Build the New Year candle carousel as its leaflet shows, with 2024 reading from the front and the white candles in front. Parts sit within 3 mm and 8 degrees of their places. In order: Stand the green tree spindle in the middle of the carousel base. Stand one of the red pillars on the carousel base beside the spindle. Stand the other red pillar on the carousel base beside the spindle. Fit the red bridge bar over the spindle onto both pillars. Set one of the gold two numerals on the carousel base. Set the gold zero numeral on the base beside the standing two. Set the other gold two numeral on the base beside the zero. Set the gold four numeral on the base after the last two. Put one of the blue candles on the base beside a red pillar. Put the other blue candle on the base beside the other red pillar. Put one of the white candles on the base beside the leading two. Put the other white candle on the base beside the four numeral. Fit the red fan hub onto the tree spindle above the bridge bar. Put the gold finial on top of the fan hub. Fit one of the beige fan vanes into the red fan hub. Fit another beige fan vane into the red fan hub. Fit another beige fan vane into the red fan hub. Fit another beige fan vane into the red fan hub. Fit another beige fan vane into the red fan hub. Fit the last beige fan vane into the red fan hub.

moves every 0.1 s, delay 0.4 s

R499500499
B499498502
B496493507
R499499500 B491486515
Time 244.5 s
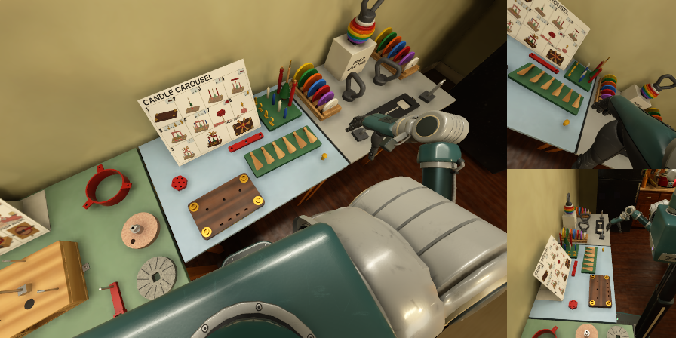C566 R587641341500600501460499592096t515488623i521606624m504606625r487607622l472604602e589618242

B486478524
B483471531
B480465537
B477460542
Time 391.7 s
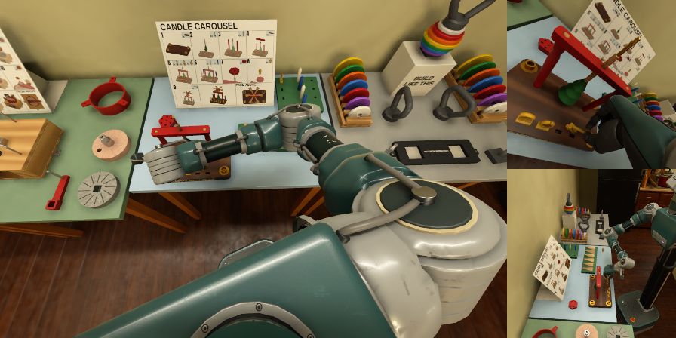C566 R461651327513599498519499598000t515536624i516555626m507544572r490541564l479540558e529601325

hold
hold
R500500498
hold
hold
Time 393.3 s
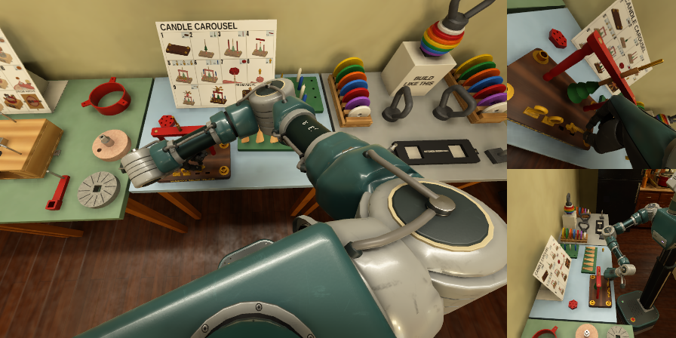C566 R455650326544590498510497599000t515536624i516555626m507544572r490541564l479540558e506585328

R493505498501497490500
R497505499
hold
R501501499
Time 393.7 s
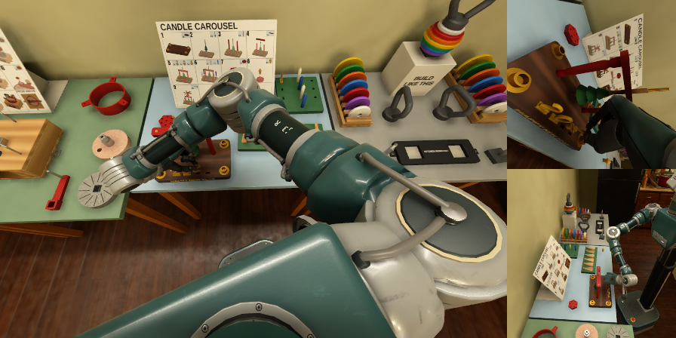C566 R451651326565576502503494600000t515536624i516555626m507544572r490541564l479540558e490579321

R501500499500500500500
hold
hold
hold
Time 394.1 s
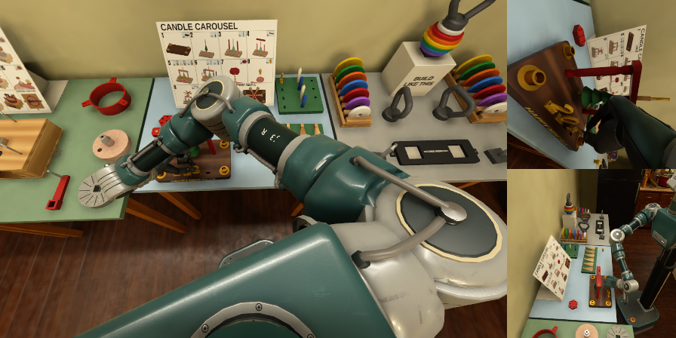C566 R450652326568573504501494600000t515536624i516555626m507544572r490541564l479540558e487580318

hold
R501500499
hold
R501500499
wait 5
R500500500499500500500
R499501501498500501500e504505501
R499501501498500501500e504507501
R501502499
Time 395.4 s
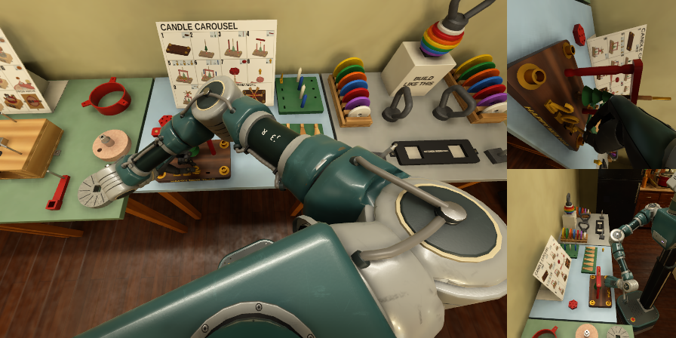C566 R451652326568573503501494600000t515536624i516555626m507544572r490541564l479540558e487580319

hold
R500502499
hold
hold
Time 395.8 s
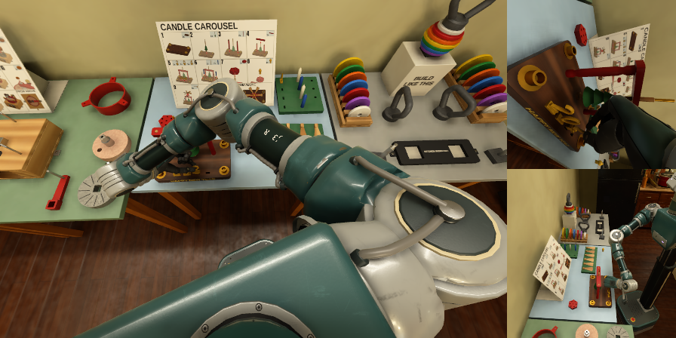C566 R450653326568574502501496600000t515536624i516555626m507544572r490541564l479540558e489581319

hold
hold
hold
hold
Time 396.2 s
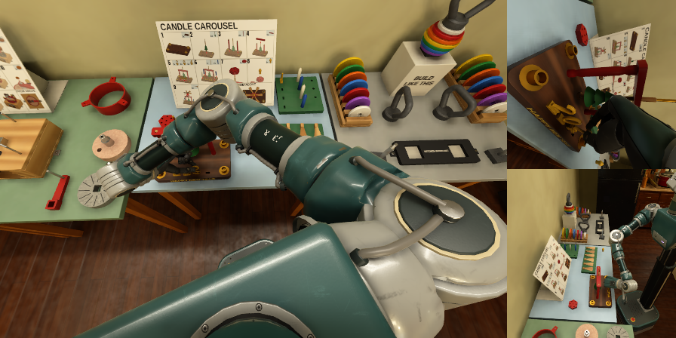C566 R450653326568574502501496600000t515536624i516555626m507544572r490541564l479540558e489582319

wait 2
R501500499
R501500499500500499500
hold
R501501498500500499500
R500501498500500498500
R499501499
R499501499500500497500
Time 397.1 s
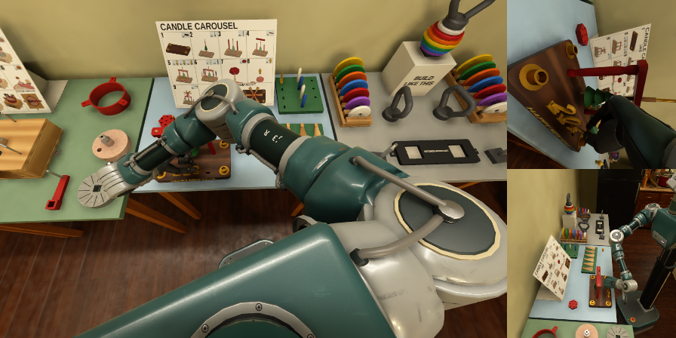C566 R450653326568573502501496600000t515536624i516555626m507544572r490541564l479540558e489582319

R499502499501500497500
hold
Rt501502499m500500499r500500499
R501499499500500500500i500498500
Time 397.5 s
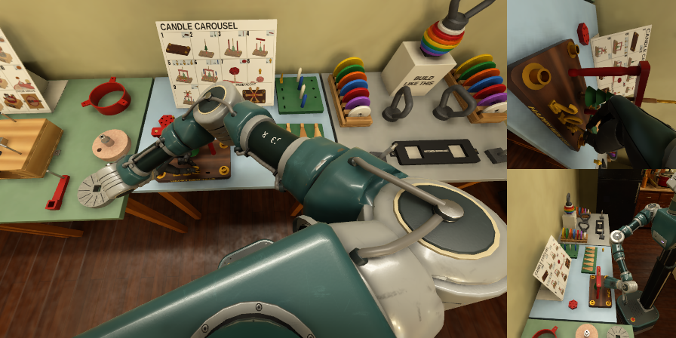C566 R450654326571570502501496600000t515537624i516554626m507544572r490541564l479540558e487582317

hold
hold
R500500499t500501500
hold
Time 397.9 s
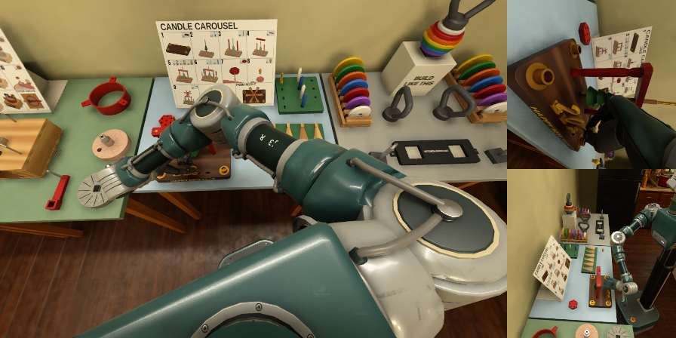C566 R450654326571570502501496600000t515538624i516553625m507544572r490541564l479540558e486583316

hold
Rt500502500
hold
Ri500498499
hold
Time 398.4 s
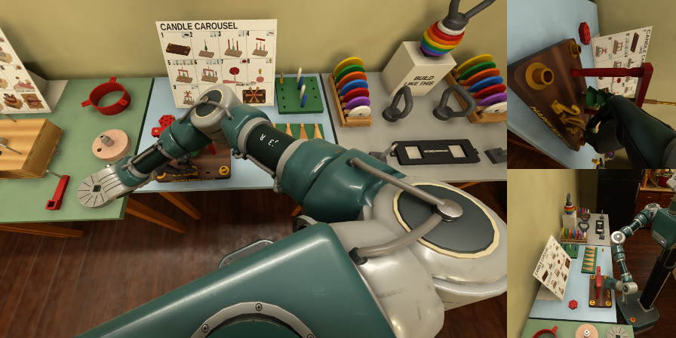C566 R450654326571570502501496600000t515538624i516552626m507544571r490541564l479540558e486583316

hold
R500498499e498495500
R501496500500499499500e497493501
R502497500502498497500e497494499
R504500500503496496500
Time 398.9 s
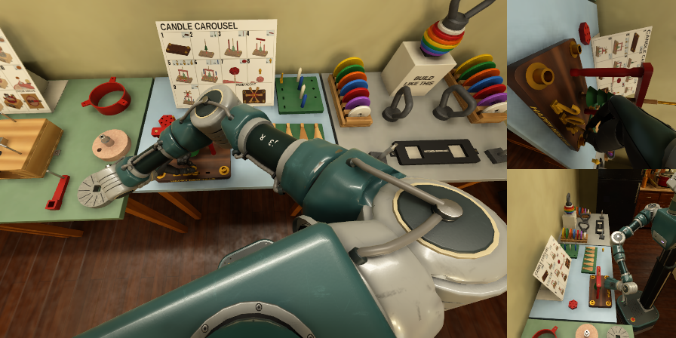C566 R450654326571570502501496600000t515538624i517552625m507544571r490541564l479540558e486583316

R505501500504495495500e494497496
R506501501504495494500e494496496
R505501501504495494500e493496495
R505501501504496494500e494497495
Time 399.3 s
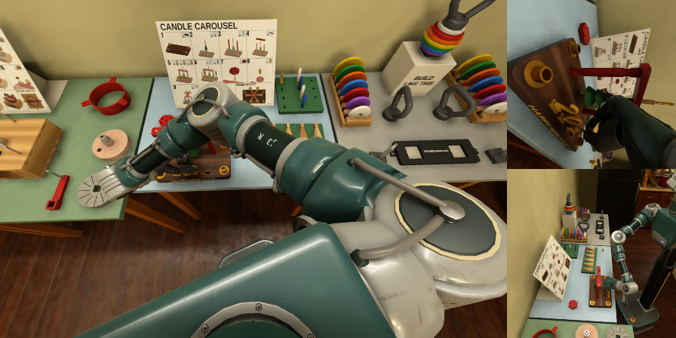C566 R451654326574567506498494600000t515538624i517552625m507544571r490541564l479540558e485581316

R505501500504496495500e494498495
R504500500503496496500e496498497
R503500500e497500498
hold
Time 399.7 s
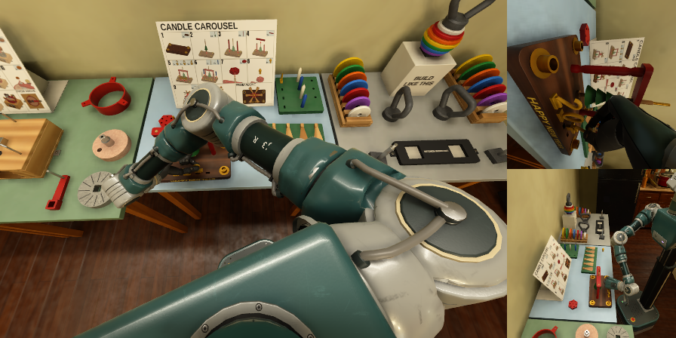C566 R453654327578560514490489599000t515538624i517552625m507544571r490541564l479540558e482579314

hold
hold
hold
hold
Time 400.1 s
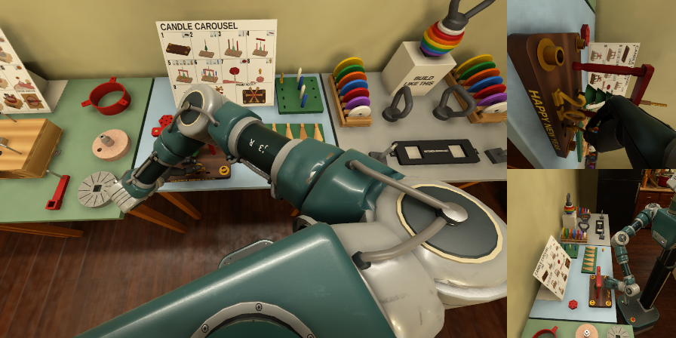C566 R454654328580557519487487598000t515538624i517552625m507544571r490541564l479540558e481579313

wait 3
R500501499
R500502499
hold
hold
R501500499
hold
hold
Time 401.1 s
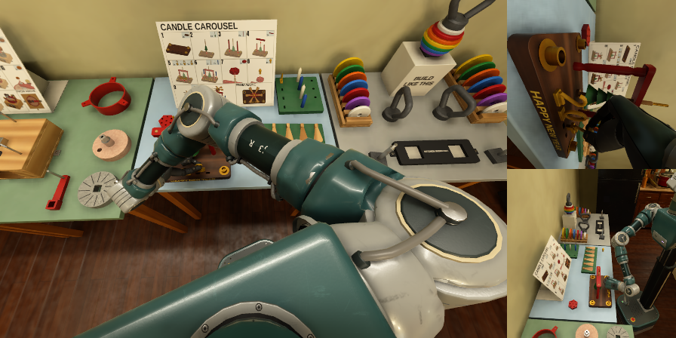C566 R454655328580557519487487598000t515538624i517552625m507544571r490541564l479540558e481580313

Ri500499500
Rt501500500i500501500
Rt500499500
Rt500498500i500502500
Rt500497500i500502500
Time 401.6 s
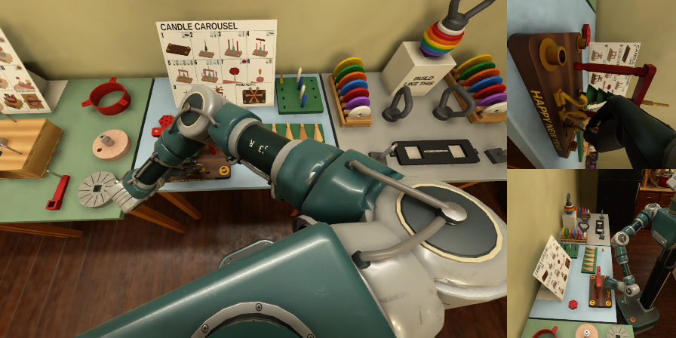C566 R454655328580557519487487598000t515538624i516552626m507544571r490541564l479540558e481580313

Rt500494500i499507500m500500501r500500501
Ri499508500m500500502l500500501
Rr500500502
Rl500500501
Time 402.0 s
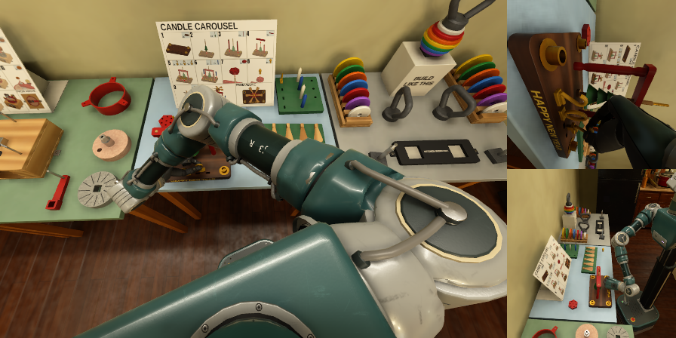C566 R454655328580557519487487598000t515536624i517554625m507544571r490541564l479540558e481580313

Rm500500501
Rl501499501
hold
hold
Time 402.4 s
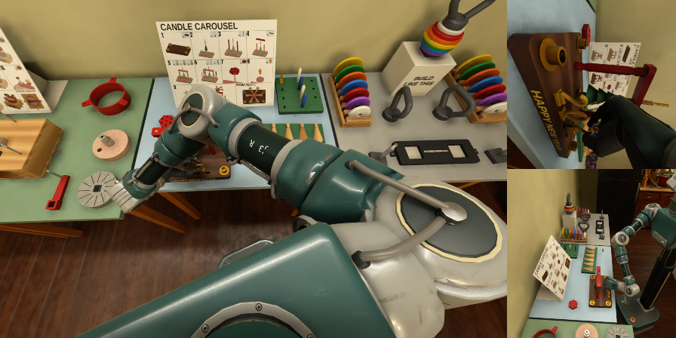C566 R454655328580557519487487598006t515532624i516562625m507544574r490540566l479539560e481580313

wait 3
R500495499
R500490499e499491503
R501486499500500502500e499485506
R502484500499500504500e505484511
R503487500497500512500e520491521
R503492500495499520500e536499529
R505495500494499527500e547506532
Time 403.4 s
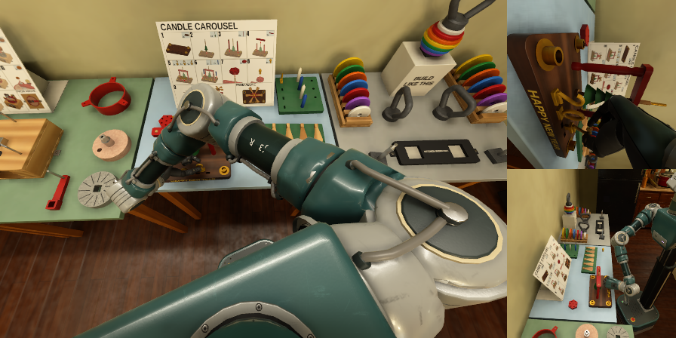C566 R454651328579558519487487598006t515532624i516562625m507544574r490540566l479539560e481576314

R506496501493500529500e551505530
R506496501492500530500e551500527
R505496500492500530500e551497523
R505497500492499529500e553498519
